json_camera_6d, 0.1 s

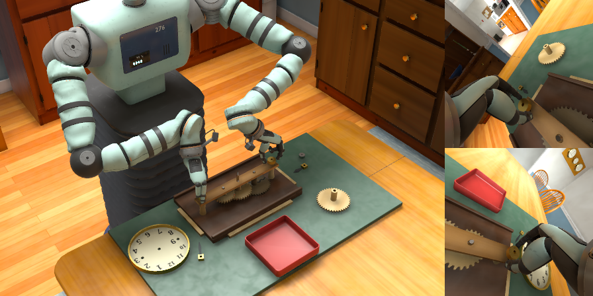R -61 132 1669, 4 77 64, 18 62 -76, 19, tips 13 17 104, 12 61 106, 6 36 62. L 149 32 1780, 3 77 63, -94 24 -25, 19, tips 13 -18 105, 12 -61 105, 5 -37 62. Base. Camera 1264, -3 -77 -63
{"right": {"position": [-0.061, 0.132, 1.669], "rotation": [0.984, -0.140, 0.113, 0.176, 0.621, -0.764], "gripper": 0.019, "thumb": [0.013, 0.017, 0.104], "index": [0.012, 0.061, 0.106], "middle": [0.006, 0.036, 0.062]}, "left": {"position": [0.149, 0.032, 1.780], "rotation": [0.344, 0.588, -0.732, -0.938, 0.240, -0.248], "gripper": 0.019, "thumb": [0.013, -0.018, 0.105], "index": [0.012, -0.061, 0.105], "middle": [0.005, -0.037, 0.062]}, "base": [0.000, 0.000, 0.000]}

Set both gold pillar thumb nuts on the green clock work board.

{"right": {"position": [-0.060, 0.132, 1.670], "rotation": [0.983, -0.139, 0.116, 0.178, 0.620, -0.764], "gripper": 0.013, "thumb": [0.013, 0.022, 0.104], "index": [0.013, 0.054, 0.105], "middle": [0.006, 0.036, 0.062]}, "left": {"position": [0.149, 0.032, 1.781], "rotation": [0.347, 0.587, -0.732, -0.938, 0.240, -0.251], "gripper": 0.013, "thumb": [0.013, -0.024, 0.105], "index": [0.013, -0.055, 0.105], "middle": [0.005, -0.036, 0.062]}, "base": [0.000, 0.000, 0.000]}
